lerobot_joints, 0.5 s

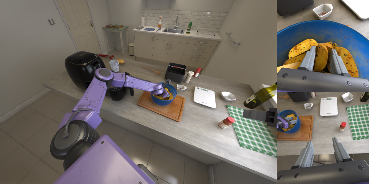R joints 106 63 108 125 58 99 13, 480 -167 371, 60 24 -76, 37 -93 0, 50. L joints 95 43 62 90 40 36 40, 684 193 73, 71 -19 -68, -39 -91 -15, 39. Torso joints 828. Base. Head 38 46. Camera 113 50 645, 54 43 -72, 62 -78 0
{"right_j1.pos": 106.0, "right_j2.pos": 63.1, "right_j3.pos": 108.2, "right_j4.pos": 125.0, "right_j5.pos": 57.8, "right_j6.pos": 98.8, "right_j7.pos": 12.5, "right_grip.pos": 53, "left_j1.pos": 95.0, "left_j2.pos": 43.4, "left_j3.pos": 62.4, "left_j4.pos": 89.7, "left_j5.pos": 40.4, "left_j6.pos": 35.9, "left_j7.pos": 40.1, "left_grip.pos": 41, "t1.pos": 828.1, "forward.pos": 0.0, "left.pos": 0.0, "turn_left.pos": 0.0, "pan.pos": 38.3, "tilt.pos": 46.0}

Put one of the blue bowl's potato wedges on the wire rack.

{"right_j1.pos": 106.0, "right_j2.pos": 63.1, "right_j3.pos": 108.3, "right_j4.pos": 125.0, "right_j5.pos": 57.8, "right_j6.pos": 98.8, "right_j7.pos": 12.5, "right_grip.pos": 53, "left_j1.pos": 95.0, "left_j2.pos": 43.4, "left_j3.pos": 62.4, "left_j4.pos": 89.7, "left_j5.pos": 40.3, "left_j6.pos": 35.9, "left_j7.pos": 40.1, "left_grip.pos": 35, "t1.pos": 828.1, "forward.pos": 0.0, "left.pos": 0.0, "turn_left.pos": 0.0, "pan.pos": 38.3, "tilt.pos": 46.0}
